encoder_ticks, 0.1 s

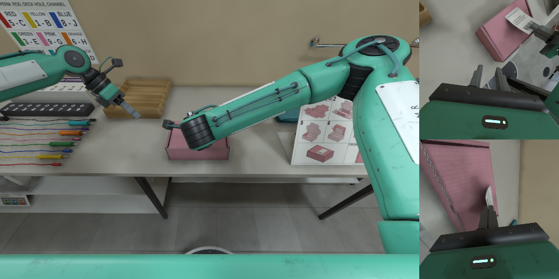R joints 105 12 -108 118 48 -86 23, 559 30 142, 76 0 -65, 65 1 76, 0. L joints 109 61 -105 101 123 -71 -10, 577 269 191, 1 -50 -86, -71 -61 35, 30. Torso joints 545. Base. Head 0 47. Camera 135 2 535, 68 0 -73, 0 -100 0
3245,2188,816,3396,2594,1066,2308,0,3289,2741,855,3200,3449,1240,1932,30,545,0,0,2048,2048,2582

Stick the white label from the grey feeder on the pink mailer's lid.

3230,2180,801,3405,2574,1059,2332,0,3290,2740,856,3199,3449,1239,1932,30,544,0,0,2048,2048,2582
